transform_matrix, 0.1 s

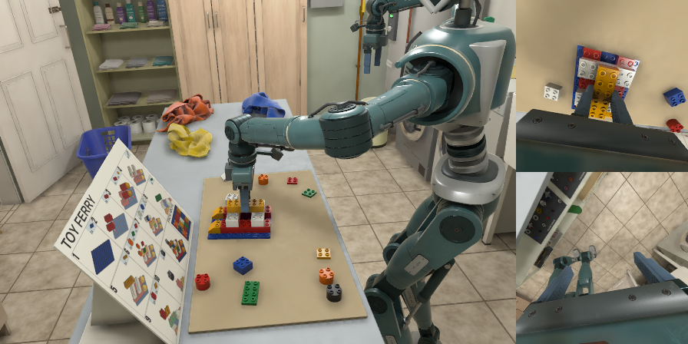R 346 -333 249, 0 0 -100, 0 -100 0, 110. L 415 450 74, 2 -1 -100, -48 88 -2, 31. Base. Camera -108 1189 644, 48 -74 -47, -85 -52 -5
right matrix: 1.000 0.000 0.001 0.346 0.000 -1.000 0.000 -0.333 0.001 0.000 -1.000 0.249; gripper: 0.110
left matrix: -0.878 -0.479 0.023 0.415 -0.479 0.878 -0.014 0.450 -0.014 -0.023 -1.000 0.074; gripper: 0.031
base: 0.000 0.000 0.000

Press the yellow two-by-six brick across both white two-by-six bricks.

left matrix: -0.878 -0.479 0.002 0.416 -0.479 0.878 -0.009 0.450 0.003 -0.009 -1.000 0.065; gripper: 0.021
